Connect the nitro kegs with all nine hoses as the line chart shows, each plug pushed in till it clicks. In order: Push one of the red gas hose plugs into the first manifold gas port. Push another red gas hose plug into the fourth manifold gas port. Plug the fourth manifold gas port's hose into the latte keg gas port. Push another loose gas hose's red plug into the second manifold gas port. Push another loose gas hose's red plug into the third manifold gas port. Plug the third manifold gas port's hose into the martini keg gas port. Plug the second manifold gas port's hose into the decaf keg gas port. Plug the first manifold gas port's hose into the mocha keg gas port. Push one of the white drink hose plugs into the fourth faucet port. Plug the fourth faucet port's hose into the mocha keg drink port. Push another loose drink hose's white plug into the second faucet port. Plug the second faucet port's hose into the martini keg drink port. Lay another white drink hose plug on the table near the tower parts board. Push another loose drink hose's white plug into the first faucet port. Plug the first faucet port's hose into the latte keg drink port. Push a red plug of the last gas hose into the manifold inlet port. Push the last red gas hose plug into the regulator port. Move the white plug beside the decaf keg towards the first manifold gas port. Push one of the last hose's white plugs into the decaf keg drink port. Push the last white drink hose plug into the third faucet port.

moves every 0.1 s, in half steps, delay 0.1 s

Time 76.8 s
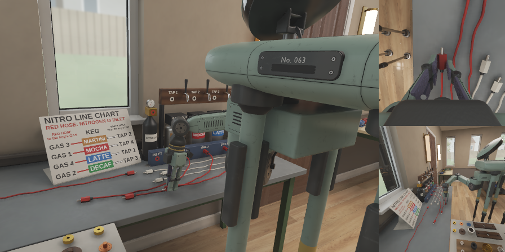C514 R485620478489599492441500580019e581550488

R494410566500550500500e503452488
R492418580500558500500e499452488
R491428586500562500500e491458492
R491432589500564500500e482456493
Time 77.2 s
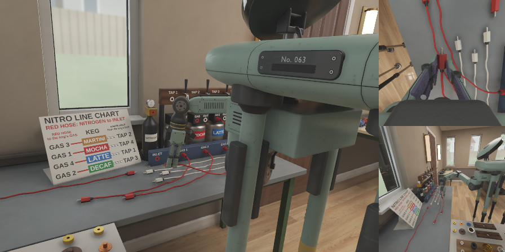C514 R483601493486599496474500597019e582540485

R493432592500564500500e480472500
R499432593502564499500e479488505
R504434596503562500500e477498509
R516438603503560500500e480502510
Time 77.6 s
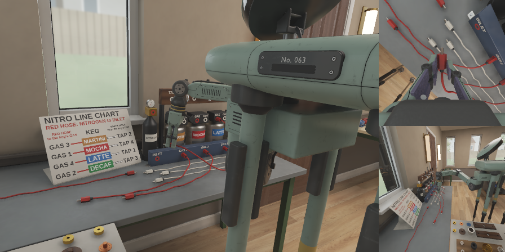C514 R482586512486599502522501598019e578534485

R528444606500556500500e481492504
R541452609502550499500e484484499
R551462606502542499500e489484498
R547484594502544499500e487492502
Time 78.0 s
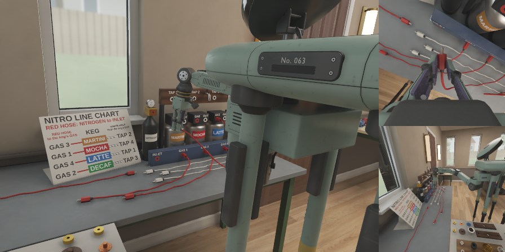C514 R489575535488599507558501582019e573533486

R528506581503552500500e479500508
R501522569502550499500e462502513
R479522563502540499500
R472516550502524499500
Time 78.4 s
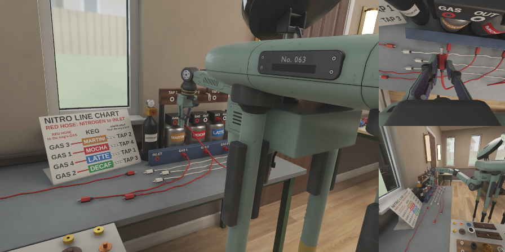C514 R493576552492599510583501557019e568532488

R478510534
R487504520
R491500512503500500500
R495500506
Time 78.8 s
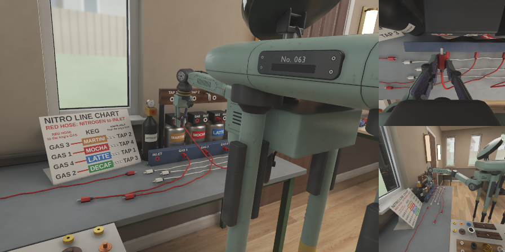C514 R489577559493599512586500550019e559534491

R498500504
R500500503
hold
hold
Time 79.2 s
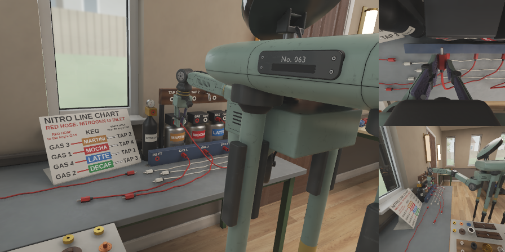C514 R489577560493599512586500550019e558534491

R496500505
R492500513
R492500516
R491500514
R494500512
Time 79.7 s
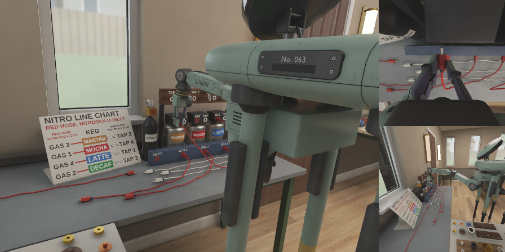C514 R488577562493599512586500550019e555535492

R494500509
R496500508
R496500505
R496500505
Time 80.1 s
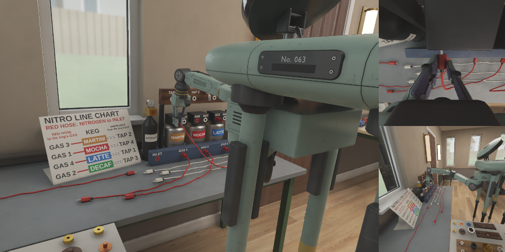C514 R486578564493599512586500550019e551535493

hold
hold
hold
R496500505503500500500
R493502510
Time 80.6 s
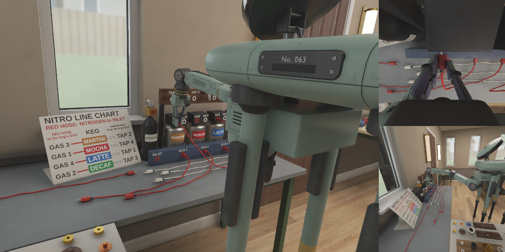C514 R486577565493599512586500550019e551536493

R491502514504500502500
R490502517
R488502521504500502500
R485504523505500504500
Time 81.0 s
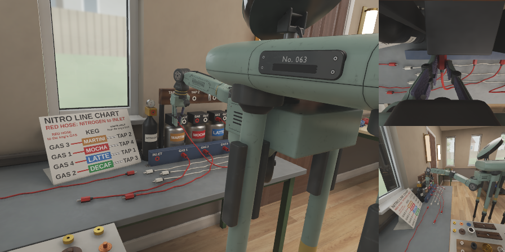C514 R485578566493599512586500550019e549536493

R485504523
R487504520e493496498
hold
hold
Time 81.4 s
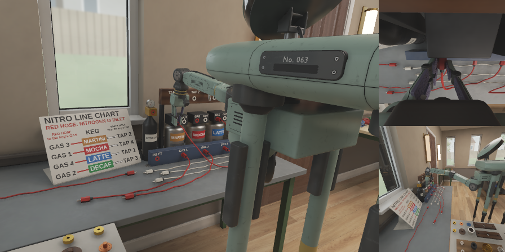C514 R485577567493599512586500551019e547536493

R492502513507502502500
R496502505504502502500
R498500501501502502500
R500500497
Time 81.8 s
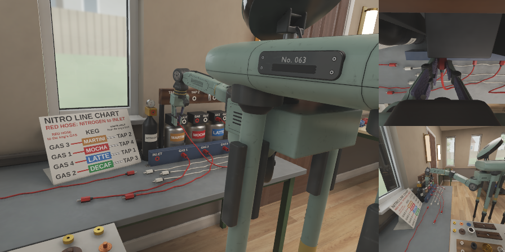C514 R485577567493599512586500550019e547536493

R500500497500500500500
hold
hold
R499500498500500500510
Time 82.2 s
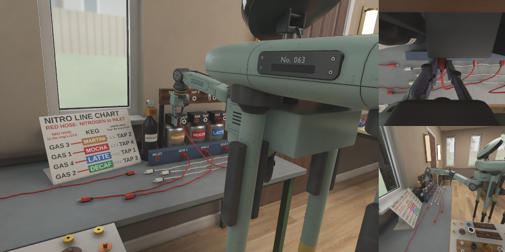C514 R485578567493599512587500550019e548535493

R499498498
R502484496
R506470488
R523460463
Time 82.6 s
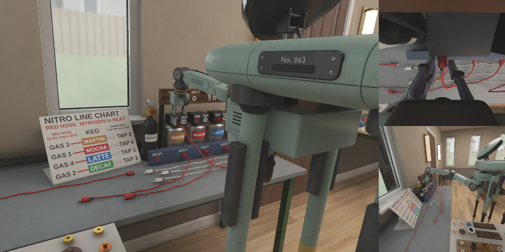C514 R485575566493599512587500550029e548535493

R538458434e578464477
R543470411500498500500e598464467
R536486391497494500500e599486469
R514502385497488500500e580514481
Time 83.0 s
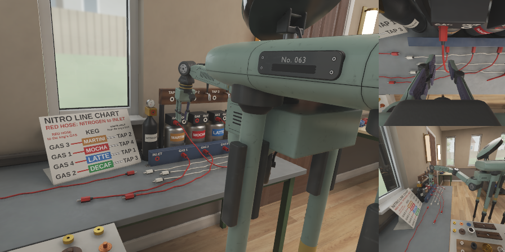C514 R492568551493599513586499551029e563528488

R495512379497480500500e563516484
R478518377497476500500e542508486
R471520377497476500500e527502490
R469522381497476500500e518504494
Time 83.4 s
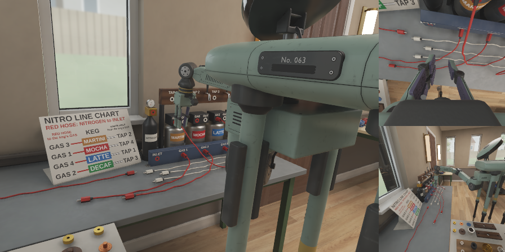C514 R491571525491599512578499563029e577530484

R469522381497476500500e510504497
R468522379497476500500e503504500
R468522379498474501500e494502502
R467522378498474501500e486500505
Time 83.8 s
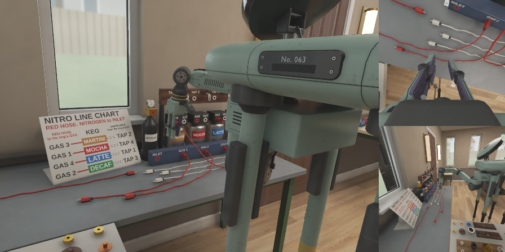C514 R485575500490599510566499575029e579530483

R468522379497474500500e477498509
R468522379497474500500e462520526
R467522378497474500500e451530534
R470520388498478501500e446514525
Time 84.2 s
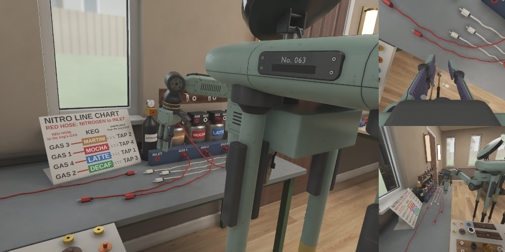C514 R478580474488599508550499587029e575531485

R473518396498480501500e446496515
R477516412497482500500e448490511
R482512431497486500500
R488508454498490501500
